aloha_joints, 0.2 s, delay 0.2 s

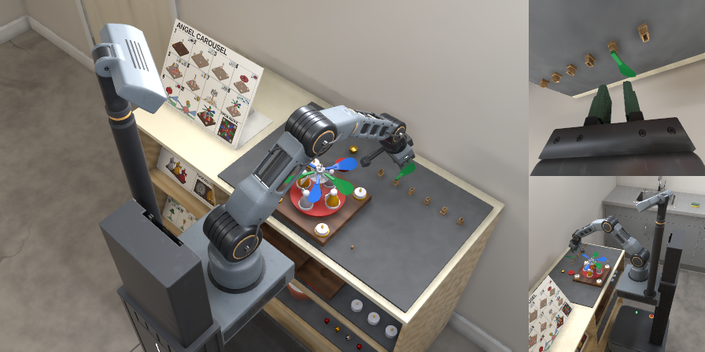R joints 9 44 83 -8 31 14, 659 -110 120, 38 -13 -92, 30 95 -1, 22. Torso joints 496. Base. Camera -457 -639 1421, 46 46 -76, 69 -72 -2
[0.161, 0.760, 1.443, -0.133, 0.534, 0.239, 0.23, 0.496, 0.000, 0.000, 0.000]

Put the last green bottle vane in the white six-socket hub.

[0.207, 0.882, 1.395, 0.188, 0.466, -0.362, 0.23, 0.496, 0.000, 0.000, 0.000]
